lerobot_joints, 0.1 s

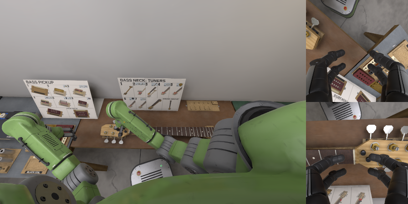R joints -42 8 13 96 109 161 78, 385 73 88, 0 0 -100, 30 95 0, 49, tips 18 -32 134, 18 32 135, -18 32 135, -18 -33 135. L joints 35 -24 71 68 116 153 14, 386 412 139, 0 0 -100, -39 92 0, 55, tips 19 36 147, 18 -36 147, -18 -36 147, -18 35 147. Torso joints 835. Base. Head -16 57. Camera 100 -17 788, 52 -15 -84, -28 -96 0
{"right_j1.pos": -41.7, "right_j2.pos": 7.9, "right_j3.pos": 13.5, "right_j4.pos": 96.1, "right_j5.pos": 108.7, "right_j6.pos": 160.7, "right_j7.pos": 77.9, "right_grip.pos": 39, "right_thumb_x.pos": 18.4, "right_thumb_y.pos": -32.4, "right_thumb_z.pos": 133.6, "right_index_x.pos": 18.4, "right_index_y.pos": 32.4, "right_index_z.pos": 134.5, "right_middle_x.pos": -18.4, "right_middle_y.pos": 32.4, "right_middle_z.pos": 134.6, "right_ring_x.pos": -18.4, "right_ring_y.pos": -32.8, "right_ring_z.pos": 134.6, "left_j1.pos": 35.1, "left_j2.pos": -23.8, "left_j3.pos": 70.5, "left_j4.pos": 67.7, "left_j5.pos": 116.2, "left_j6.pos": 152.6, "left_j7.pos": 14.0, "left_grip.pos": 44, "left_thumb_x.pos": 18.5, "left_thumb_y.pos": 35.7, "left_thumb_z.pos": 147.0, "left_index_x.pos": 18.4, "left_index_y.pos": -35.6, "left_index_z.pos": 146.7, "left_middle_x.pos": -18.4, "left_middle_y.pos": -35.8, "left_middle_z.pos": 146.8, "left_ring_x.pos": -18.4, "left_ring_y.pos": 35.3, "left_ring_z.pos": 146.9, "t1.pos": 834.9, "forward.pos": 0.0, "left.pos": 0.0, "turn_left.pos": 0.0, "pan.pos": -16.0, "tilt.pos": 57.0}

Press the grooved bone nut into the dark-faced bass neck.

{"right_j1.pos": -42.3, "right_j2.pos": 7.0, "right_j3.pos": 19.7, "right_j4.pos": 91.9, "right_j5.pos": 104.5, "right_j6.pos": 165.2, "right_j7.pos": 74.4, "right_grip.pos": 47, "right_thumb_x.pos": 18.4, "right_thumb_y.pos": -37.1, "right_thumb_z.pos": 137.9, "right_index_x.pos": 18.4, "right_index_y.pos": 37.5, "right_index_z.pos": 138.2, "right_middle_x.pos": -18.4, "right_middle_y.pos": 37.5, "right_middle_z.pos": 138.3, "right_ring_x.pos": -18.4, "right_ring_y.pos": -37.6, "right_ring_z.pos": 138.2, "left_j1.pos": 35.1, "left_j2.pos": -23.8, "left_j3.pos": 70.5, "left_j4.pos": 67.8, "left_j5.pos": 116.2, "left_j6.pos": 152.6, "left_j7.pos": 14.0, "left_grip.pos": 44, "left_thumb_x.pos": 18.5, "left_thumb_y.pos": 35.7, "left_thumb_z.pos": 147.0, "left_index_x.pos": 18.4, "left_index_y.pos": -35.2, "left_index_z.pos": 146.3, "left_middle_x.pos": -18.4, "left_middle_y.pos": -35.8, "left_middle_z.pos": 146.9, "left_ring_x.pos": -18.4, "left_ring_y.pos": 35.2, "left_ring_z.pos": 147.0, "t1.pos": 834.9, "forward.pos": 0.0, "left.pos": -0.1, "turn_left.pos": 0.0, "pan.pos": -16.0, "tilt.pos": 57.0}
